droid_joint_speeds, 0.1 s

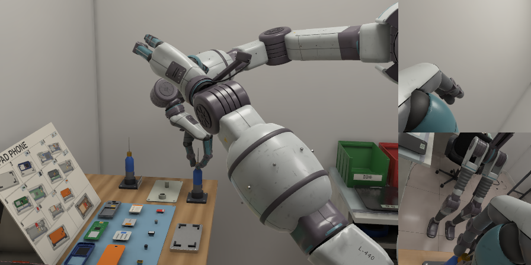R joints 99 45 -104 81 119 -92 -125, 637 -281 130, 0 -2 -100, -92 38 -1, 5, tips 21 45 153, 34 70 154, 8 70 154. L joints 35 40 -11 125 77 -23 51, 633 106 515, 16 -99 0, -89 -14 -42, 119, tips 21 14 152, 30 -130 154, 6 -130 154. Torso joints 529. Base. Camera 423 1155 630, 14 -95 -27, -99 -15 2

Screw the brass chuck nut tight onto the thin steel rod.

[-0.08, 0.46, 0.11, 0.31, 0.29, 1.02, 1.40, 1.00, 0.004, 0.014, -0.001, 0.000, 0.000, 0.000, 0.000, 0.000, 0.000, 0.01, -0.01, 0.00, 0.00, -0.02, -0.01, 0.01, 0.00, 0.000, 0.000, 0.000, 0.000, 0.000, 0.000, 0.000, 0.000, 0.000, -0.002, 0.000, 0.000, 0.00]
